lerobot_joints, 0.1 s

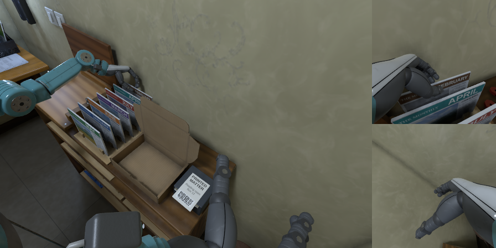R joints 50 7 17 138 -6 -107 92, 498 -372 476, 96 26 -10, 23 -93 -28, 96, tips 15 -12 123, 21 106 124, 4 106 125. L joints 62 17 6 38 48 -58 -9, 715 302 162, 19 -59 -78, -98 -14 -13, 19, tips 15 -30 125, 21 -64 125, 4 -64 125. Torso joints 362. Base. Camera 350 -372 700, 51 47 -72, 72 -70 6
{"right_j1.pos": 50.5, "right_j2.pos": 7.3, "right_j3.pos": 16.7, "right_j4.pos": 137.9, "right_j5.pos": -6.1, "right_j6.pos": -107.1, "right_j7.pos": 92.4, "right_grip.pos": 100, "right_thumb_x.pos": 15.0, "right_thumb_y.pos": -12.0, "right_thumb_z.pos": 123.1, "right_index_x.pos": 21.2, "right_index_y.pos": 105.6, "right_index_z.pos": 124.3, "right_middle_x.pos": 4.0, "right_middle_y.pos": 106.3, "right_middle_z.pos": 125.3, "left_j1.pos": 62.0, "left_j2.pos": 17.0, "left_j3.pos": 5.8, "left_j4.pos": 37.9, "left_j5.pos": 48.3, "left_j6.pos": -58.0, "left_j7.pos": -9.1, "left_grip.pos": 20, "left_thumb_x.pos": 15.2, "left_thumb_y.pos": -30.0, "left_thumb_z.pos": 124.6, "left_index_x.pos": 21.1, "left_index_y.pos": -64.0, "left_index_z.pos": 125.4, "left_middle_x.pos": 4.2, "left_middle_y.pos": -64.1, "left_middle_z.pos": 125.0, "t1.pos": 361.8, "forward.pos": 0.0, "left.pos": 0.0, "turn_left.pos": 0.0}

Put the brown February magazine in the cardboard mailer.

{"right_j1.pos": 50.5, "right_j2.pos": 7.3, "right_j3.pos": 16.7, "right_j4.pos": 137.9, "right_j5.pos": -6.1, "right_j6.pos": -107.1, "right_j7.pos": 92.4, "right_grip.pos": 100, "right_thumb_x.pos": 15.0, "right_thumb_y.pos": -12.0, "right_thumb_z.pos": 123.1, "right_index_x.pos": 21.2, "right_index_y.pos": 105.6, "right_index_z.pos": 124.3, "right_middle_x.pos": 4.0, "right_middle_y.pos": 106.3, "right_middle_z.pos": 125.3, "left_j1.pos": 61.2, "left_j2.pos": 16.3, "left_j3.pos": 6.1, "left_j4.pos": 36.3, "left_j5.pos": 48.7, "left_j6.pos": -55.6, "left_j7.pos": -10.8, "left_grip.pos": 19, "left_thumb_x.pos": 15.4, "left_thumb_y.pos": -29.9, "left_thumb_z.pos": 124.6, "left_index_x.pos": 21.0, "left_index_y.pos": -63.4, "left_index_z.pos": 125.4, "left_middle_x.pos": 4.2, "left_middle_y.pos": -64.1, "left_middle_z.pos": 125.8, "t1.pos": 361.8, "forward.pos": 0.0, "left.pos": 0.0, "turn_left.pos": 0.0}
